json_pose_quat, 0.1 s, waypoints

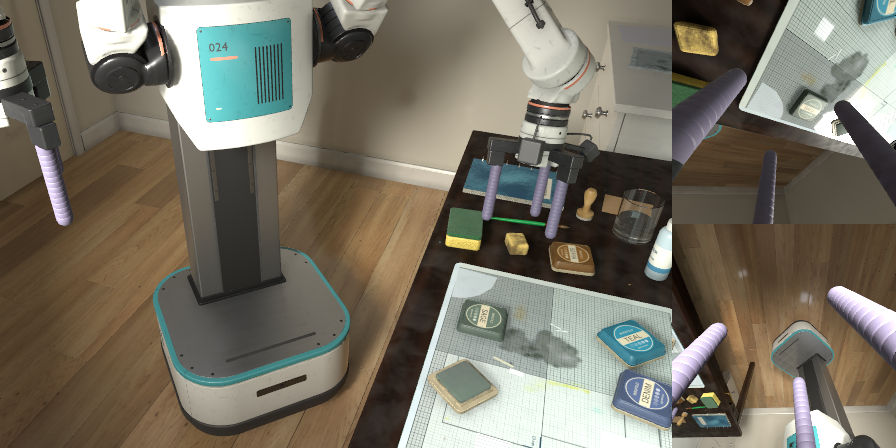R 618 -409 322, 0 0 -100, 0 -100 0, 116. L 664 284 137, 17 -17 -97, 98 0 18, 103. Camera 1265 -350 665, -75 36 -56, 43 90 2
{"right": {"position": [0.618, -0.409, 0.322], "rotation": [0.000, 1.000, 0.000, -0.001], "gripper": 0.116}, "left": {"position": [0.664, 0.284, 0.137], "rotation": [0.124, 0.708, 0.696, 0.001], "gripper": 0.103}}

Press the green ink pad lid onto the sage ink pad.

{"left": {"position": [0.691, 0.238, 0.110], "rotation": [0.152, 0.803, 0.576, 0.025]}}
